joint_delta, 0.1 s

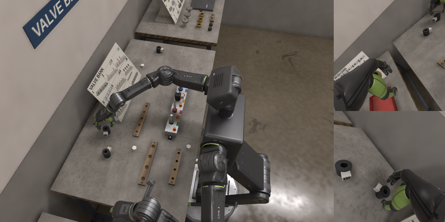R joints 88 10 -92 60 70 -55 36, 647 19 66, 0 1 -100, 93 38 0, 53, tips 15 13 124, 24 81 126, 6 81 125, -10 40 66, -21 39 60. L joints 134 105 -98 117 87 -89 12, 336 476 218, 0 1 -100, -100 0 0, 44, tips 15 -17 124, 24 -77 125, 6 -76 125, -10 -40 66, -22 -39 60. Torso joints 350. Base. Camera 120 679 1212, 15 -59 -80, -97 -23 -1

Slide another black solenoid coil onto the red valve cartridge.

R477497492495475521515493t500504500i500495500m500495500r500500500l500500499 Lt500500500i500500500m500499500r500500500l500500500 B500500500
